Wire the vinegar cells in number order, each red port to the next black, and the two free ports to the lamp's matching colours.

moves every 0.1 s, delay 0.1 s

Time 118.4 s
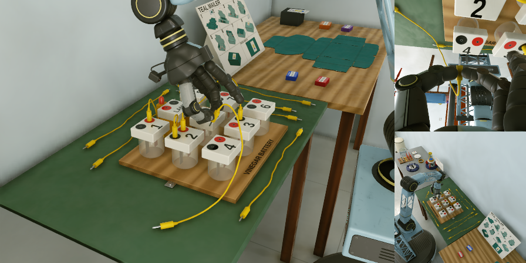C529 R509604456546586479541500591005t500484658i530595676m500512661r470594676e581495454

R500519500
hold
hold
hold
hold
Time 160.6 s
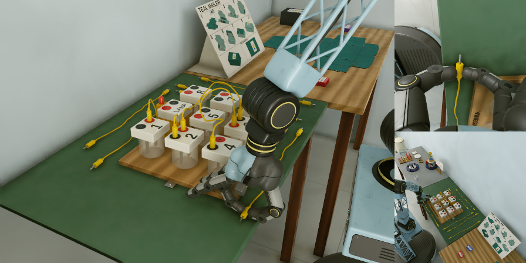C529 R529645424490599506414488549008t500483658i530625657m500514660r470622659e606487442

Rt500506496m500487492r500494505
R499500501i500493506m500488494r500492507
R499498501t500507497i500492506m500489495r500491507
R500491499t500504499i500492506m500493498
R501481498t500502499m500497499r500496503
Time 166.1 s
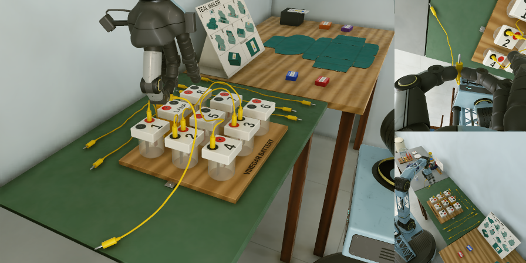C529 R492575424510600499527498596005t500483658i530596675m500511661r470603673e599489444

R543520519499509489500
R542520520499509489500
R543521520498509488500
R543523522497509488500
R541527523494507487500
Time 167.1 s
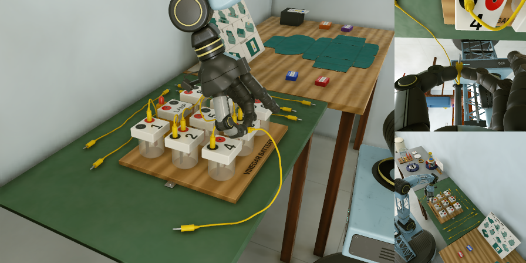C529 R529608443545587479547497588005t500483658i530596675m500511661r470603673e596490449

R500518500
hold
hold
hold
Rt500510494i500499501m500487493r500504497
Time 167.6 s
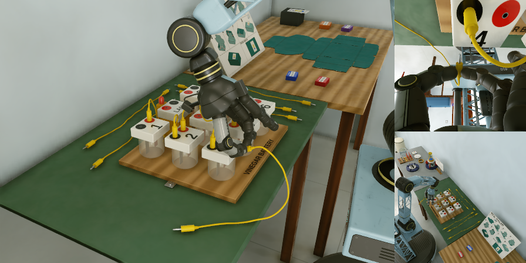C529 R529615443545587479548496588005t500483658i530596675m500511661r470603673e593490450

R500501501
R499507501
R498513502
R496513502
R495507503
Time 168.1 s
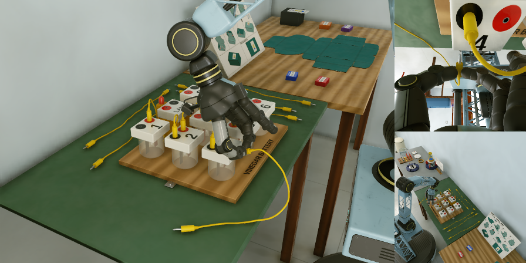C529 R529619444545587479547496588005t500483658i530595676m500511661r470601674e590491451

R494498504t500509495m500485491
R493492504
R491490504
R491490504
R491492505
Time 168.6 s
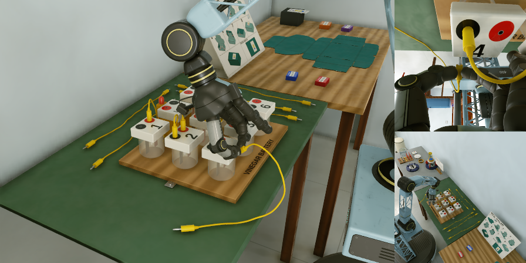C529 R526617445545587479548496588005t500483658i530595676m500511661r470601674e589492451

R491494505
R490497505
R491498505
R495496503
R500493500
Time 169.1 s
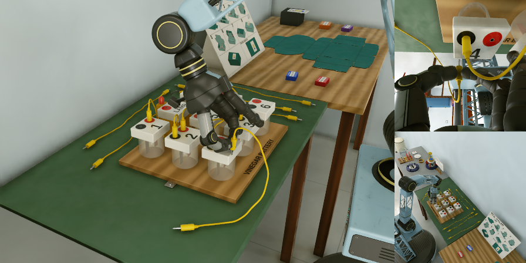C529 R520614448545587479548496588005t500483658i530595676m500511661r470601674e587493452

R502489499
R502487499
R501482500500502500500
R500475501499506500500
R499466505499513500500
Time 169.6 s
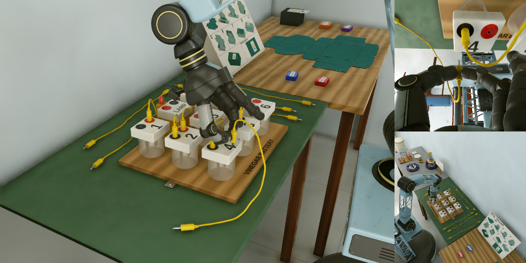C529 R521607448545587478549496587005t500483658i530595676m500511661r470601674e592491451

R498461510499520500500
R496469519499528500500
R495483526499534500500
R494500530499537501500
R494512530499536501500
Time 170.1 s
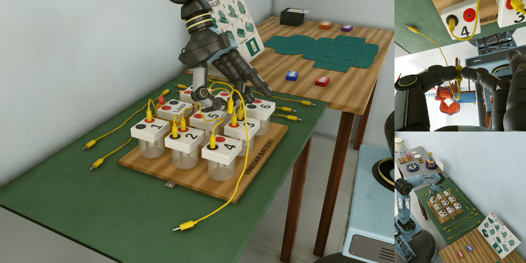C529 R519593456529587460583498555005t500483658i530595676m500511661r470601674e602488453

R495525527499535501500
R497533521500532501500
R499533511500523501500
R500527504501514501500
R500516501501506501500
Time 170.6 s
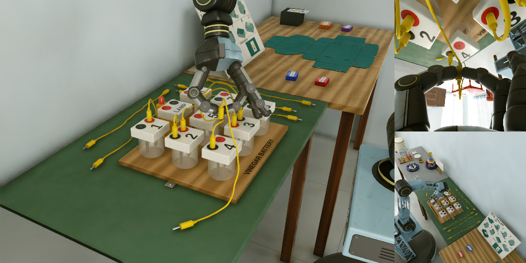C529 R516605466505586450600499508005t500483658i530595676m500511661r470601674e603488455

R501505500
hold
R500500499
hold
hold
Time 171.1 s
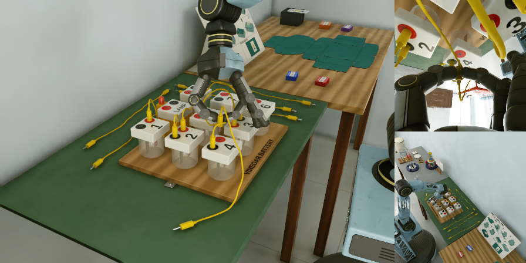C529 R516610466501587450600500502005t500483658i530595676m500511661r470601674e603488455

hold
R500500499
hold
hold
hold
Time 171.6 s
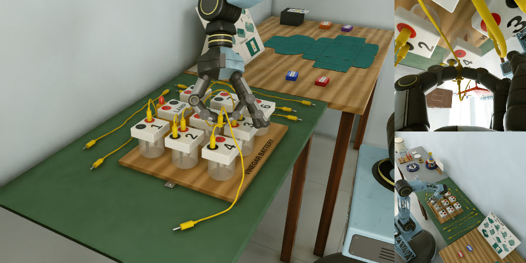C529 R516610466501587450600500503005t500483658i530595676m500511661r470601674e603488455

R500504499499500500500
R500509499498500500500
R500512499497500500500
R500511499
R500509499
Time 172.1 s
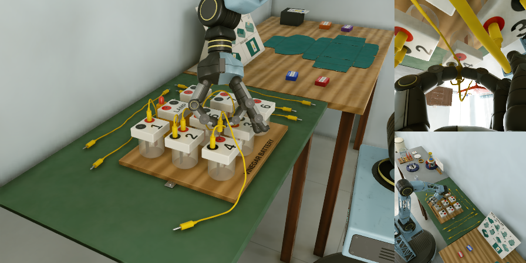C529 R516613465501585448600500503005t500483658i530595676m500511661r470601674e600489456

R501507500
R501505501
hold
R500501500
hold
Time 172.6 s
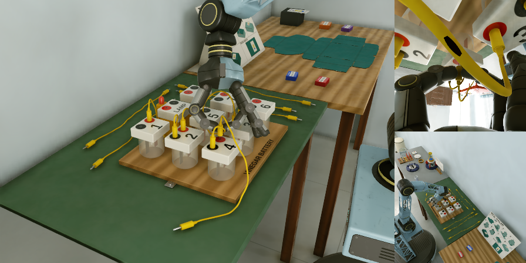C529 R516616465501585447600500503005t500483658i530595676m500511661r470601674e599489457

Rt500512494i500501499m500482489r500507495
Rt500518489i500503498m500473481r500508495
Rt500521486i500502499m500469476
R500503500i500501500m500468475r500506496
R500506500i500499501
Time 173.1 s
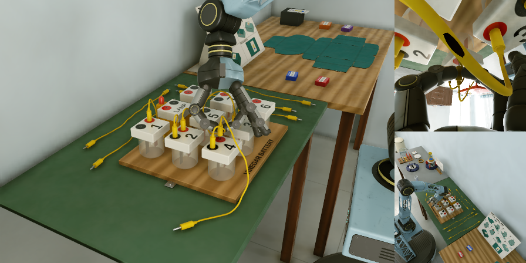C529 R516616465501585447600500503005t500484658i530597675m500512661r470606672e598490457

R500508499i500498501
R500508499t500521486r500503498
hold
R500505499
hold
R500504499500500499500
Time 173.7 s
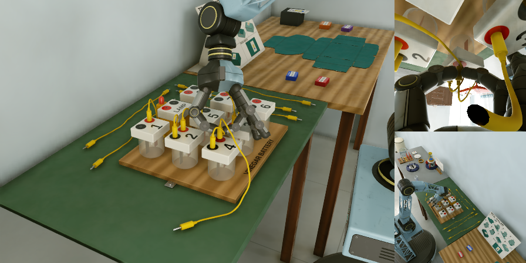C529 R516617465501585447600501502005t500484659i530595676m500512661r470605672e597490457

hold
hold
R501503499500500500500m500468476r500504497
Rt500515490i500507496m500476483r500505496
R500502499t500505496i500519490m500493494r500514490
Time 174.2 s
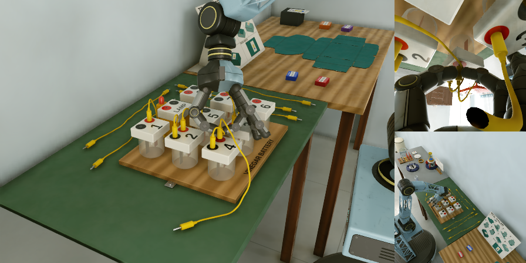C529 R516617465501585447600500502005t500484659i530595676m500512661r470605672e597490457

R500501499501500500500t500497499i500522486m500505498r500514490
R500498499504500500500t500495499i500520486m500508499r500520484
R501494498509500500500i500512491m500508500r500511490
R500490497514500500500i500509493
R500488496517500500500t500499500m500501500r500503498
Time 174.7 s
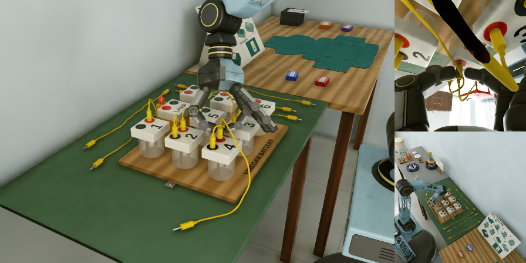C529 R516616464501590457600500502017t500479657i530623659m500519660r470623658e603488454

R500488496517500500500i500502498
R500491497514500500500m500499500
R500495498508500500500
R500498499503500500500
hold
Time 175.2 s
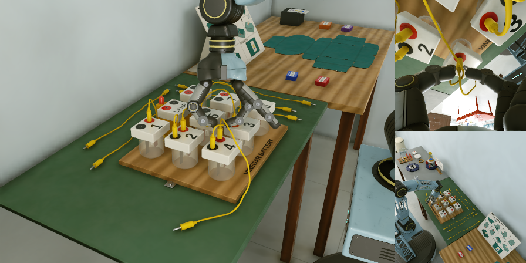C529 R516612464501597476600500502017t500479657i530625657m500519660r470625657e611487450

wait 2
Rt500501500m500499500
Rt500505500m500495500
hold
Rm500495500
Rt500503500m500495500
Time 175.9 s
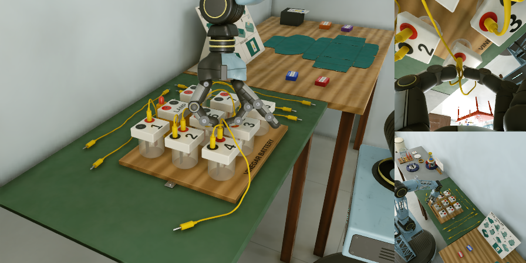C529 R516612464501597476600500502008t500483657i530625657m500514660r470625657e611487450

Rt500503500m500495500
Rt500503500m500495500
Rt500504500m500495500
Rt500499500m500494500
Rt500500499m500499499
R500501500t500503498i500498502m500493496r500498502
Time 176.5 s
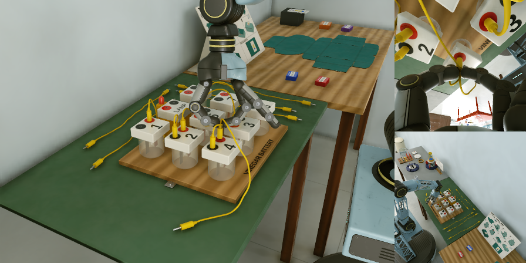C529 R516612464501597476600500502002t500485658i530625657m500510661r470625657e611487450

R500504500t500505498i500496504m500494496r500496504
R500507500i500495505r500495504
R500509500i500496503r500497502
R500510499i500498501m500493497r500499501
R501512499t500505498i500499501m500492497r500502498
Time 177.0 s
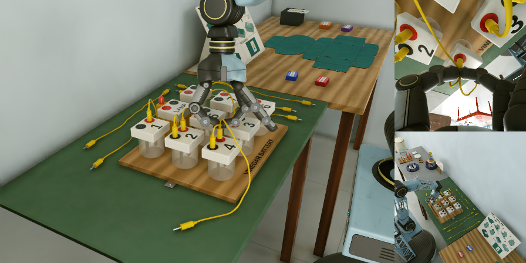C529 R516613464500597476600500502001t500485657i530619662m500510659r470617664e610487450

R501514498i500496503m500491497r500503498
Rt500505499i500495504m500490497
Rt500506499i500497502r500498502
Ri500497502m500489497
hold
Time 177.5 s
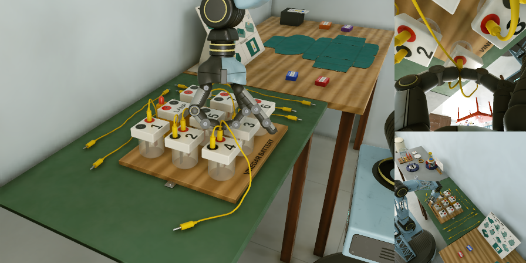C529 R516614464500597476600501502002t500485656i530616664m500510658r470619662e610487450

Rt500507499i500497502m500488496r500500499
R500508499t500504500i500501499m500493498r500502498
R500506498t500497501i500507495m500502500r500506495
R500505498t500493502i500511491m500509502r500508494
R500503498t500492502m500510502
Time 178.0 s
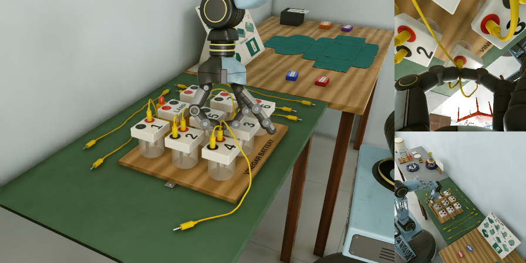C529 R516614464500597476600500502002t500485656i530615664m500510658r470619662e610487450

R500501499t500491504m500511503
R500499500t500493503m500505501r500502498
R500495501t500498501m500501501
R500492501m500499500
R500486503500499500500
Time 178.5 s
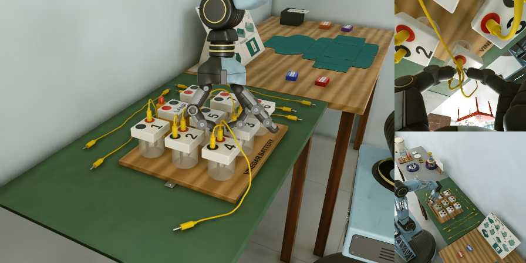C529 R516614463501597476600500502021t500477658i530624657m500521660r470623659e610487450

R500477504501496500500t500501500
R499467503502486499500
R497462497503474499500
R491471482505466499500
R487483467505462499500
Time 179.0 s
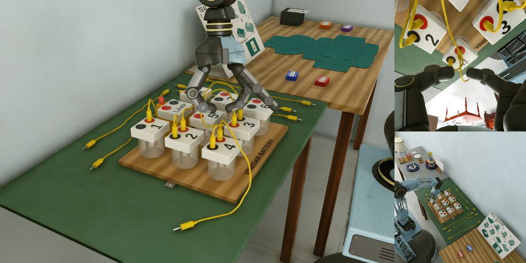C529 R516601464505598479598499522020t500478658i530624657m500521660r470623659e613486449

R483493455506460500500
R482498451505461501500
R483500448505461502500
R482500448504461502500
R482501448504462503500
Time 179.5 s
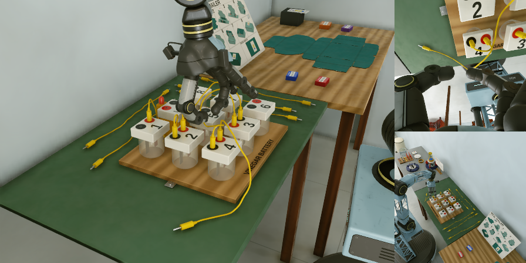C529 R508596443514599497561494579020t500478658i530624657m500520660r470623659e607487446

R482503449503462504500
R484512451503462505500
R486522456502462505500
R490539468501467505500
R494552481500473504500
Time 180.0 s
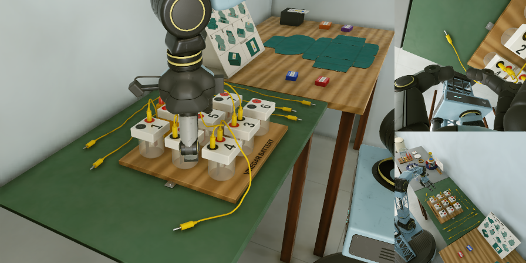C529 R499601417505599511495490599020t500478658i530624657m500520660r470623659e599489441

R498559492500480503500
R500558498500485503500
R501547501499490503500
R502534502499493502500
R501518502
